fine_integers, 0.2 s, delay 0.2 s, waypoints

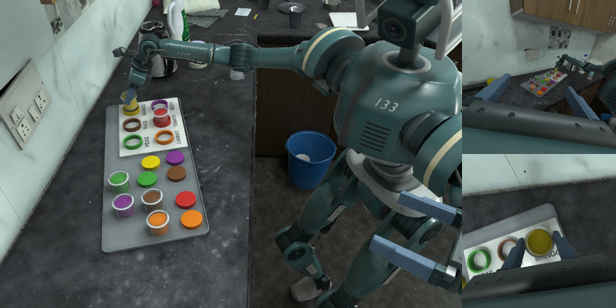R 555 -639 938, 46 -14 -88, -32 -95 -1, 56. L 346 316 1240, 47 -88 -7, -88 -45 -16, 110. Base. Camera 682 512 1652, -30 -68 -67, -91 42 -1
55496,-63940,93809,29398,-4891,7558,5588,34643,31617,123975,15736,-11334,16199,11000,0,0,0

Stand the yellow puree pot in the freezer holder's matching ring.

55713,-64076,91721,29384,-4852,7586,5352,34591,31620,123994,15729,-11338,16203,11000,-16,-2,-2
